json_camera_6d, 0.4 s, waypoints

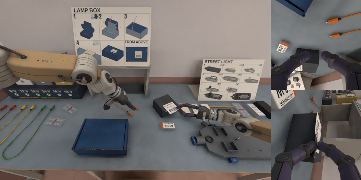R 263 114 609, -89 -11 44, -16 -84 -53, 0, tips 0 -7 147, 0 8 147. L -21 84 548, 44 49 76, -58 -49 65, 18, tips 0 17 146, 0 -18 147. Base. Head 0 41. Camera 1368, 0 -75 -66
{"right": {"position": [0.263, 0.114, 0.609], "rotation": [-0.420, 0.540, -0.729, -0.158, -0.835, -0.527], "gripper": 0.000, "thumb": [0.000, -0.007, 0.147], "index": [0.000, 0.008, 0.147]}, "left": {"position": [-0.021, 0.084, 0.548], "rotation": [-0.686, 0.725, -0.070, -0.583, -0.489, 0.648], "gripper": 0.018, "thumb": [0.000, 0.017, 0.146], "index": [0.000, -0.018, 0.147]}, "base": [0.000, 0.000, 0.000], "head": [0.001, 0.720]}

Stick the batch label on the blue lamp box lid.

{"right": {"position": [0.263, 0.114, 0.609], "rotation": [-0.420, 0.540, -0.729, -0.158, -0.835, -0.527], "gripper": 0.000, "thumb": [0.000, 0.011, 0.136], "index": [0.000, -0.016, 0.133]}, "left": {"position": [-0.022, 0.084, 0.548], "rotation": [-0.686, 0.725, -0.070, -0.583, -0.489, 0.648], "gripper": 0.018, "thumb": [0.000, 0.017, 0.146], "index": [0.000, -0.018, 0.147]}, "base": [0.000, 0.000, 0.000], "head": [0.001, 0.720]}
